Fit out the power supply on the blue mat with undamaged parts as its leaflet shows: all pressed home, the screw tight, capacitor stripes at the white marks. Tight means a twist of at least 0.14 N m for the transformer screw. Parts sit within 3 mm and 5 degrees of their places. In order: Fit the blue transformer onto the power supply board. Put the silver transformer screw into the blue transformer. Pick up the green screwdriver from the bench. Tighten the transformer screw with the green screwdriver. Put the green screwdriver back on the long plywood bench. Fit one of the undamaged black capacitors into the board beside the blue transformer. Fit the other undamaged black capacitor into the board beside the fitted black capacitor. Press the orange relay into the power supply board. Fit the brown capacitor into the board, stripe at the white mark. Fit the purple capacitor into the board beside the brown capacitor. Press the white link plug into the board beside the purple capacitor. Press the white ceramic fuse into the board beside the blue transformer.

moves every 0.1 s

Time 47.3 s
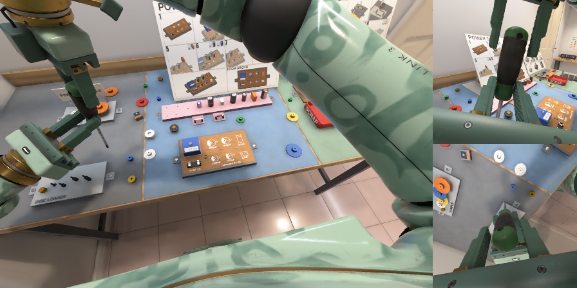C557 R437557315478598496578515439046e519522311 L435566315562491578578514439027e378575203 E488558

R498512498
R499503499
hold
R501499500500500500460
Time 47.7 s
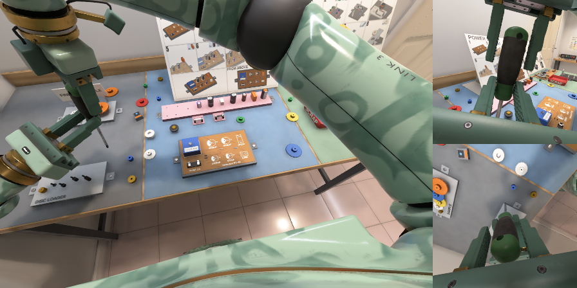C557 R437560315478598496578515439046e519524311 L435566315562491578578514439027e377575203 E488558

R501499500500500500460
R501499500500500500467
hold
R500499499
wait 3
L500500500500500501529
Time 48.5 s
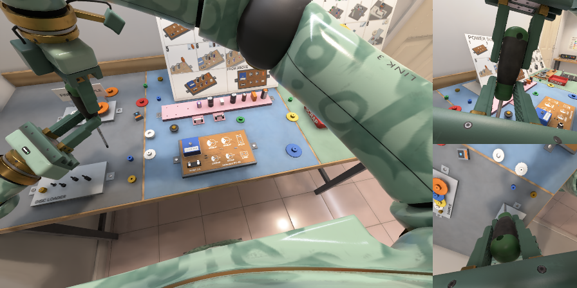C557 R437560315478598496578515439033e519524311 L435566315562491578578514439027e378575203 E488558

hold
hold
hold
R504500504
